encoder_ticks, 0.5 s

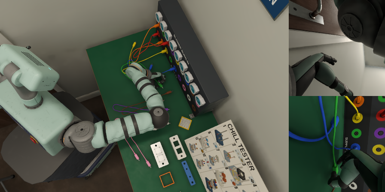R joints 89 60 -85 107 84 -127 113, 566 -290 804, -13 -63 -76, 98 -20 0, 15, tips 14 20 90, 14 59 92, 5 37 62. L joints -30 23 -18 144 0 79 27, 238 229 1001, 48 -50 72, -5 -83 -55, 81, tips 13 10 103, 18 -89 104, 3 -90 105. Torso joints 137. Base. Camera 187 -480 1875, 24 20 -95, 63 -78 0
3065,2731,1082,3270,3006,607,3333,15,14,20,90,14,59,92,5,37,62,1707,2315,1844,3684,2048,2952,2360,81,13,10,103,18,-89,104,3,-90,105,137,0,0,2048

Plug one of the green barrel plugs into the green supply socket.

3063,2729,1082,3268,3003,610,3333,8,15,24,91,15,52,92,5,37,62,1707,2315,1844,3684,2048,2952,2360,81,13,10,103,18,-89,104,3,-90,105,137,0,0,2048
